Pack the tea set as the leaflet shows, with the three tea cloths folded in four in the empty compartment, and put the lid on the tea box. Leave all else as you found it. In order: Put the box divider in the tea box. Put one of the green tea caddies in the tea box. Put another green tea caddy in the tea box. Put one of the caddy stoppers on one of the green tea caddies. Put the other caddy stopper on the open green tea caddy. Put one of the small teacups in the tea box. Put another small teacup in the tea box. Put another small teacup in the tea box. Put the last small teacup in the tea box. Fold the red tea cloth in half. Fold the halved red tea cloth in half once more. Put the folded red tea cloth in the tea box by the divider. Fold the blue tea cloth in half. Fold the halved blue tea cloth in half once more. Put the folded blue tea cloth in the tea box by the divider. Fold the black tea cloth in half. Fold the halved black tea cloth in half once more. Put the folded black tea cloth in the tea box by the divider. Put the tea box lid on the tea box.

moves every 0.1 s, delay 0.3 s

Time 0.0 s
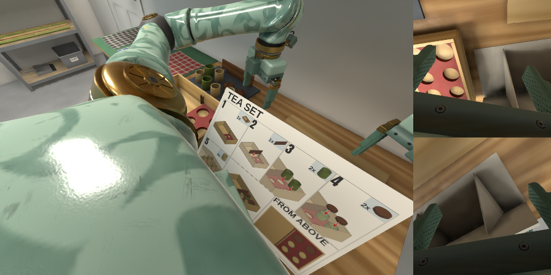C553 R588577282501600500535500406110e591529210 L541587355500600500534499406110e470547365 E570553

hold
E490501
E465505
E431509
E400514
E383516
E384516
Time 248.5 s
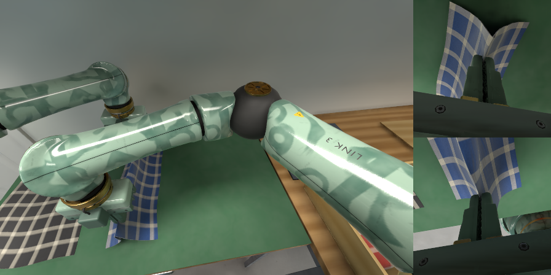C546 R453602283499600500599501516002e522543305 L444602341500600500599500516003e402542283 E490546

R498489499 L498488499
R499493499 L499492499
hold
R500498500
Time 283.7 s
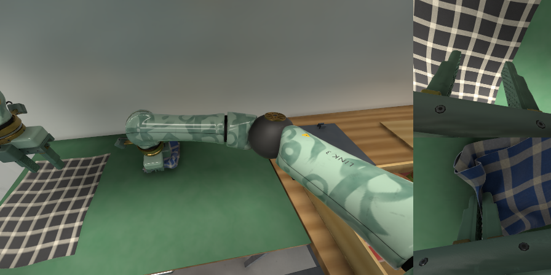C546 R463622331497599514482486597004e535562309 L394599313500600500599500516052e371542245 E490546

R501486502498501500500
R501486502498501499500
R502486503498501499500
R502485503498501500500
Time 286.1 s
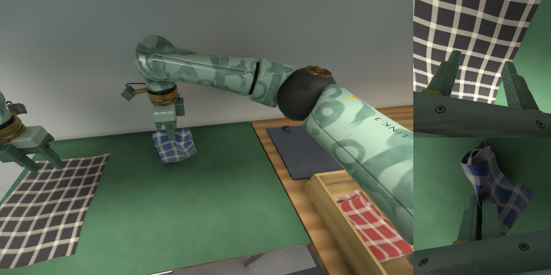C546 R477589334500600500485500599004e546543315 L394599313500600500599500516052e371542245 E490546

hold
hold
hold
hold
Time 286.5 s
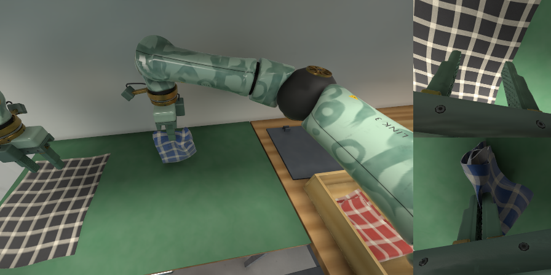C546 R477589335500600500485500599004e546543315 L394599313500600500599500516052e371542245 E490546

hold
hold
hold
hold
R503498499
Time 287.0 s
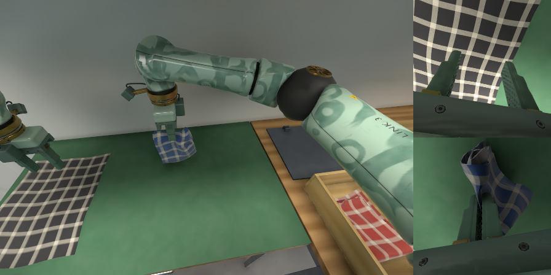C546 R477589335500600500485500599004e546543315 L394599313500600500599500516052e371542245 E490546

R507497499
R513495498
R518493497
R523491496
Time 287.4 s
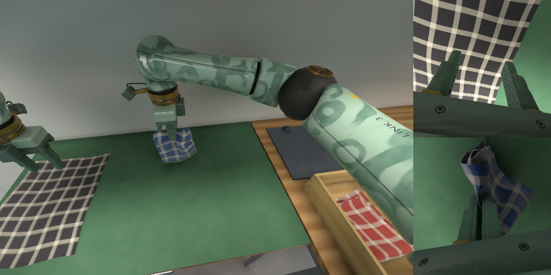C546 R478589334500600500485500599004e548542315 L394599313500600500599500516052e371542245 E490546

R526490496499501500500
R527490496
R527490496
R527490496500500500500
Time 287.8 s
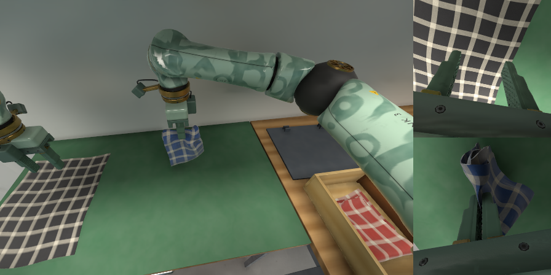C546 R487586333500600500486500599004e557540317 L394599313500600500599500516052e371542245 E490546

R527490496
R527490496
R528490496
R528490496
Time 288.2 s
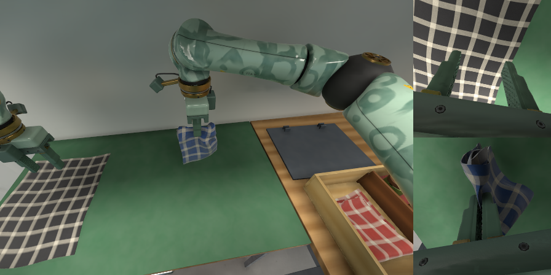C546 R499582332500600500486500599004e569537316 L394599313500600500599500516052e370542245 E490546

R528491496
R528493496
R529494495
R531494494e528501491
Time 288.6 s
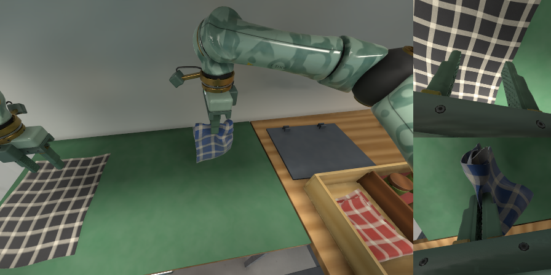C546 R510578330500600500486500599004e580534314 L394599313500600500599500516052e370542245 E490546

R531495494
R532497493
R532497493
R532497493
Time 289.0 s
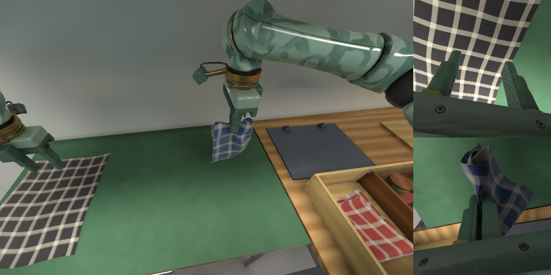C546 R523576328500600500486500599004e592534311 L394599313500600500599500516052e370542245 E490546

R531496494
R531496494
R532497493
R532497493
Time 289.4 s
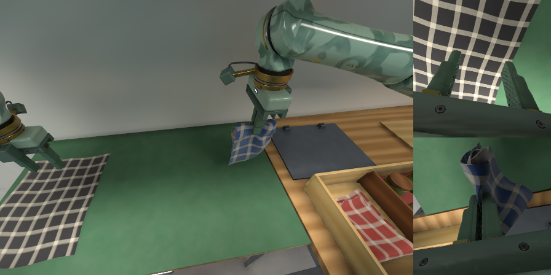C546 R537575325500600500486500599004e604534304 L394599313500600500599500516052e370542245 E490546

R531496493
R531497492
R530498491500500500500
R528498490
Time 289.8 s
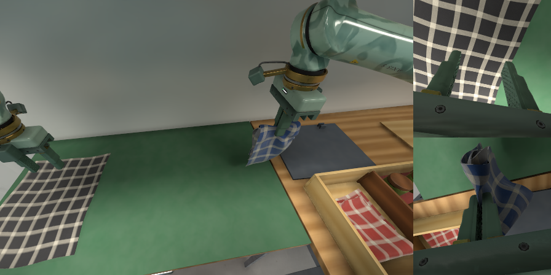C546 R550573323499600500486500599004e615535296 L394599313500600500599500516052e370542245 E490546

R527499489
R527499489
R527499489
R527499489
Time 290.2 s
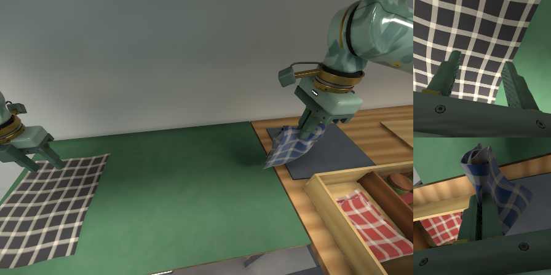C546 R562573319499600500486500599004e624536286 L394599313500600500599500516052e370542245 E490546

R527500489501500499500
R527500489
R527499488
R527499488
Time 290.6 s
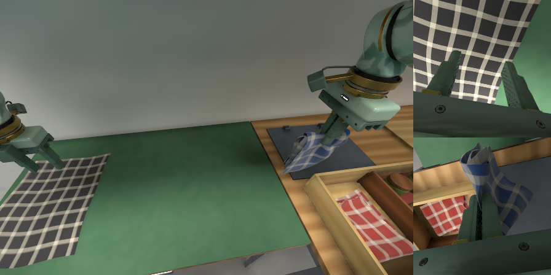C546 R573573314499600501486499599004e632537275 L394599313500600500599500516052e370542245 E490546

R527499489
R526500489500500500500
R525500489
R523500490
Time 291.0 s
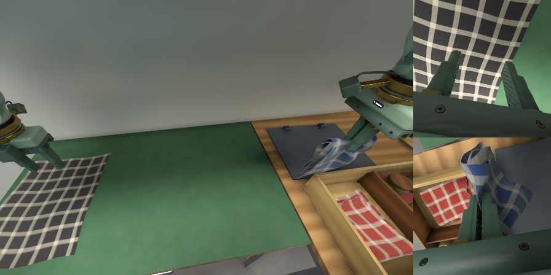C546 R585573310499600501486499599004e637539264 L394599313500600500599500516052e370542245 E490546

R521501491501500500500
R519502492
R517502492
R516502493
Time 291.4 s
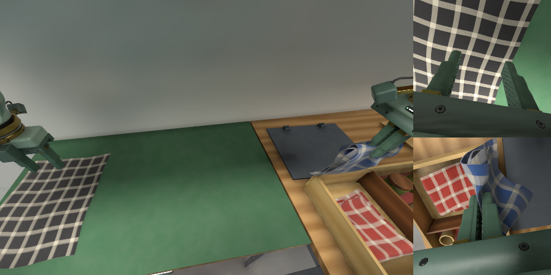C546 R594573306499600502486498599004e640541253 L394599313500600500599500516052e370542245 E490546

R515503494
R514505494501501499500
R511507494
R507510496500500500500
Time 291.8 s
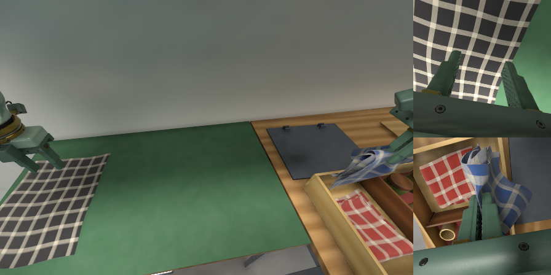C546 R601574303499600502486498599004e641542245 L394599313500600500599500516052e370542245 E490546

R504513498
R502515499
R501515498
R500514498
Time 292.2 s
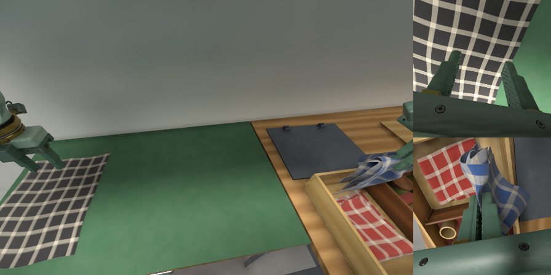C546 R605579301499600502486497599004e641544240 L394599313500600500599500516052e370542245 E490546

R500513499499500500500e500505500
R500509499
R500505500
R500502499
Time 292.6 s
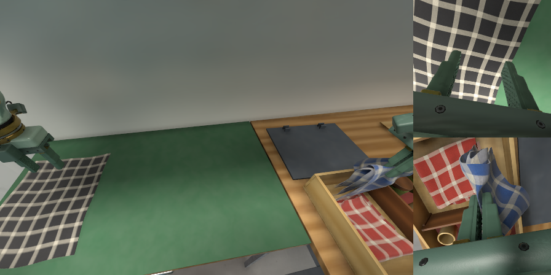C546 R605585301499600502486498599004e641545239 L394599313500600500599500516052e370542245 E490546

hold
hold
hold
hold
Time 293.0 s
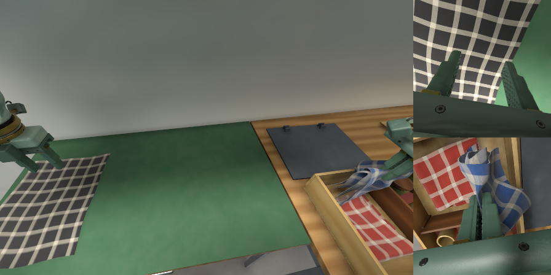C546 R605587301499600501486498599004e641546239 L394599313500600500599500516052e370542245 E490546

R500501499
R501503498
R501505496501500501500
R501507494
R501510492501500501500
R501512491501500501500
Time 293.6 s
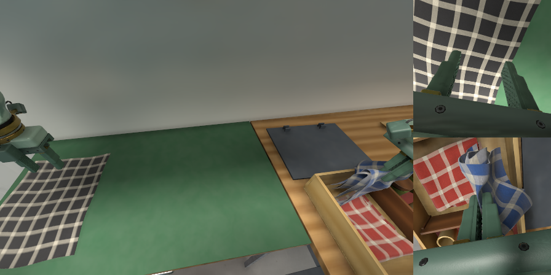C546 R605588300499600502486498599004e641546237 L394599313500600500599500516052e370542245 E490546

R501512491501500502500
R501512490501500502500
R502512489501500502500
R502513488e497510483
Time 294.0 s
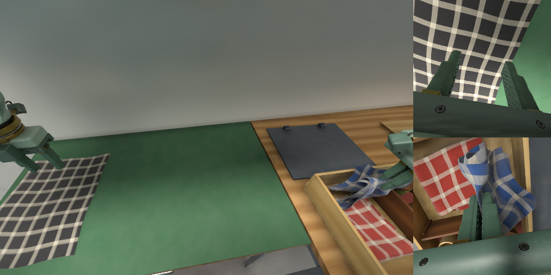C546 R605593297497600503486496599004e640548232 L394599313500600500599500516052e370542245 E490546

R502513488501500501500
R502512489501500501500
R502512488501500502500
R502512488
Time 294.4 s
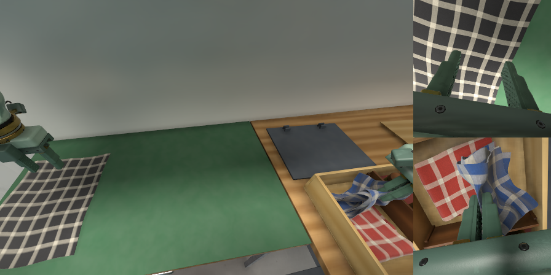C546 R606598292494600505486495599004e639551224 L394599313500600500599500516052e370542245 E490546

R501512488501500501500
R502512489501500501500e492512482 Le500500499
R502512489501500501500
R502512489501500501500
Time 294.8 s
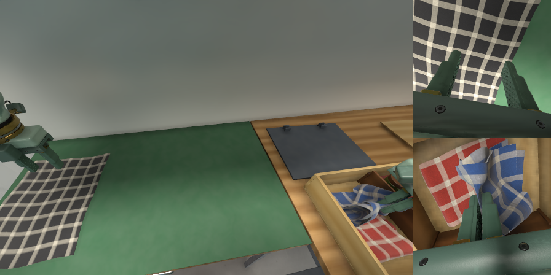C546 R607603287492600506486493599004e637554217 L394598313500600500599500516052e370542245 E490546

R501511489501500501500
R501510490
R502509491501500500500
R502509491502500500500e490510487
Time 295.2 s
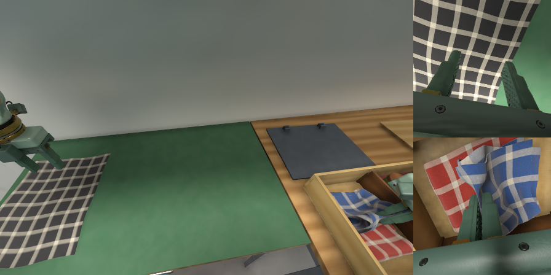C546 R607609283490599508486491599004e633559210 L394599313500600500599500516052e370543245 E490546

R502509491e489513486
R501509491e491510488
R501508492501500500500e492505489
R501507494e495500491
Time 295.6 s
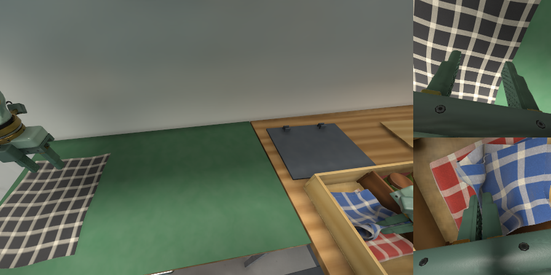C546 R608613280490599510487489599004e630563204 L394599313500600500599500516052e370543245 E490546

R501505495e498495493
Re499494495
R500501499501501500500
hold
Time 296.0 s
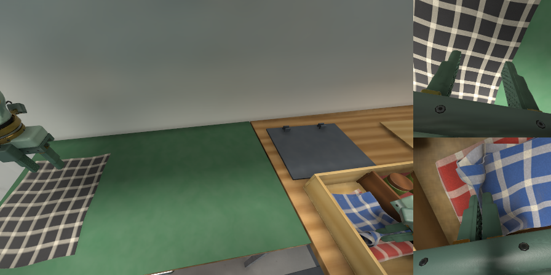C546 R608616277490599510486488598004e627563200 L394599313500600500599500516052e370543245 E490546

R500500499500500500500
hold
R500499500500500500510
R500499499500500500503e502493501
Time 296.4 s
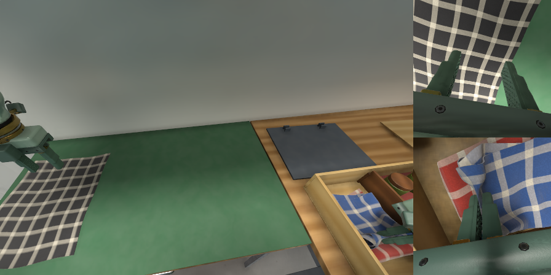C546 R608616277490599511487488598004e627563199 L394599313500600500599500516052e370542245 E490546

R500499499499500500503e505491501
R501499497498500500500e503492502
R501499496497500500513e503494502
R501498494496499500500e504491503
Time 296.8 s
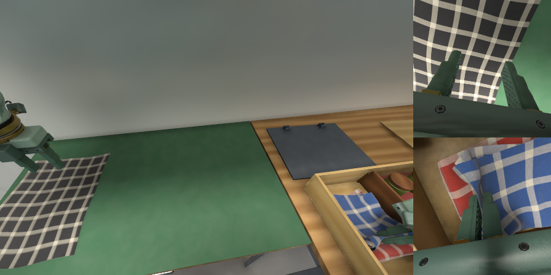C546 R608616277490599510487489598009e628561200 L394599313500600500599500516052e370543245 E490546

R501497493495499500507e505489504
R501497492494499499500e506489504
R501496492493500499503
R501494492493500499500
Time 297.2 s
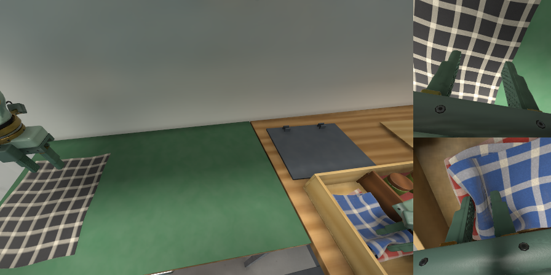C546 R609616274490599505486494599029e630558201 L394599313500600500599500516052e370543245 E490546

R501493491492499499500 L500500499
R501490493491499499500
R501487495491499499500
R500485497492499499500
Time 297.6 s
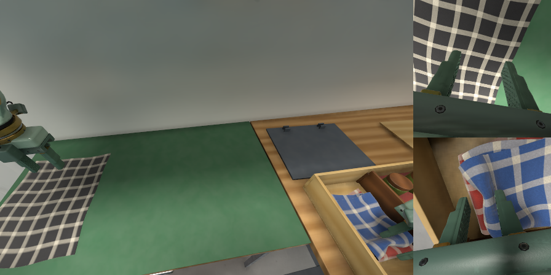C546 R609614271492600494485505599032e632552205 L394599313500600500599500516052e370543245 E490546

R499484500493500499504e507487517
R498482505495500498500e507489518
R497481510497500498500e507490519
R494483515
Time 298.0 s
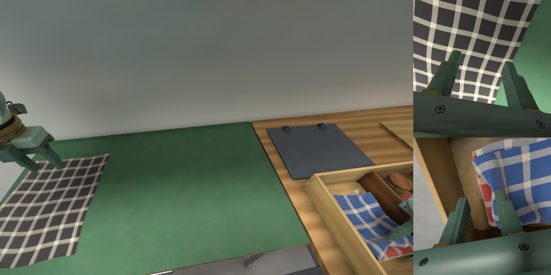C546 R609608269494598482485516597036e636545211 L394599313500600500599500516052e370543245 E490546

R492486520501500499505
R489488525503500499500
R487490529504500499500
R485491530505501499500e505503531
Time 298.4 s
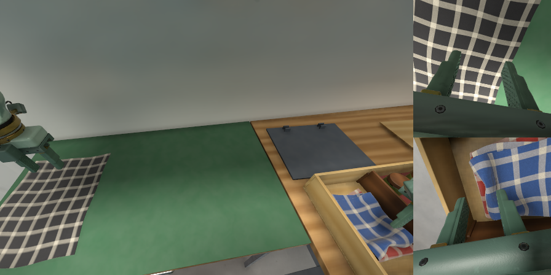C546 R607601276496598480485519597041e639541221 L394599313500600500599500516052e370543245 E490546

R483492529505502500504
R478493527505504499500
R471496524505506499503
R465498522504509499500
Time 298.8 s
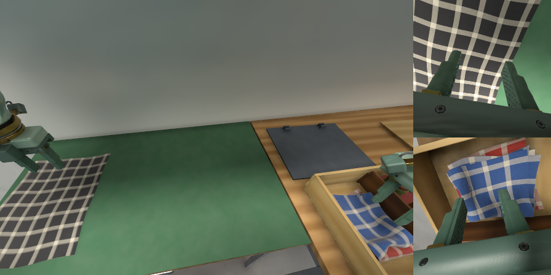C546 R601596288497599487487513598045e641541234 L394599313500600500599500516052e370543245 E490546

R461499520504511499500
R458500519504512499500
R458500518504512499503
R463499517504511499500
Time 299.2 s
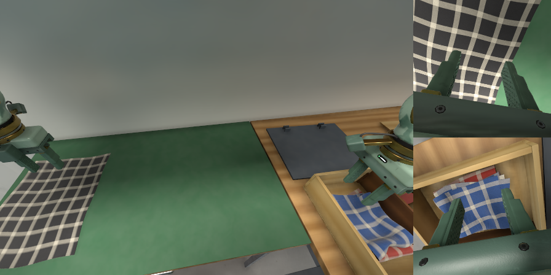C546 R587595297499600493499507600048e640542251 L394599313500600500599500516052e370543245 E490546

R468500514504509500500
R477500510503506500500
R486499505501504500500
R494499502
